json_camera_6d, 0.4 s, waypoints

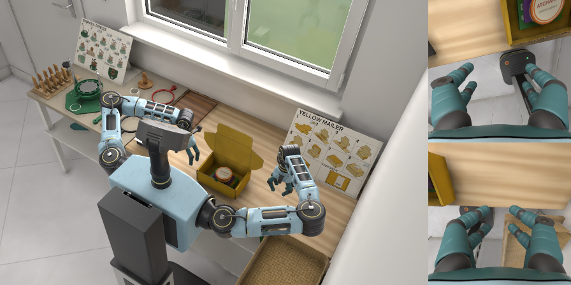R 279 193 1611, -3 69 72, 87 38 -32, 31, tips 19 -24 131, 19 24 131, -19 23 131, -19 -24 131. L -126 55 1739, -3 69 72, 69 53 -48, 84, tips 18 50 131, 19 -50 131, -19 -50 131, -19 51 131. Base. Camera 1492, 3 -69 -72
{"right": {"position": [0.279, 0.193, 1.611], "rotation": [0.498, -0.617, 0.609, 0.866, 0.381, -0.323], "gripper": 0.031, "thumb": [0.019, -0.024, 0.131], "index": [0.019, 0.024, 0.131], "middle": [-0.019, 0.023, 0.131], "ring": [-0.019, -0.024, 0.131]}, "left": {"position": [-0.126, 0.055, 1.739], "rotation": [0.721, -0.489, 0.492, 0.693, 0.534, -0.484], "gripper": 0.084, "thumb": [0.018, 0.050, 0.131], "index": [0.019, -0.050, 0.131], "middle": [-0.019, -0.050, 0.131], "ring": [-0.019, 0.051, 0.131]}, "base": [0.000, 0.000, 0.000]}

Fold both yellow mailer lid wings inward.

{"right": {"position": [0.275, 0.173, 1.638], "rotation": [0.188, -0.700, 0.689, 0.978, 0.200, -0.063], "gripper": 0.020, "thumb": [0.019, -0.021, 0.131], "index": [0.019, 0.021, 0.131], "middle": [-0.019, 0.021, 0.131], "ring": [-0.019, -0.022, 0.131]}, "left": {"position": [-0.128, 0.021, 1.776], "rotation": [0.897, -0.298, 0.327, 0.442, 0.608, -0.659], "gripper": 0.047, "thumb": [0.018, 0.029, 0.131], "index": [0.019, -0.031, 0.131], "middle": [-0.019, -0.032, 0.131], "ring": [-0.019, 0.032, 0.131]}, "base": [0.000, 0.000, 0.001]}
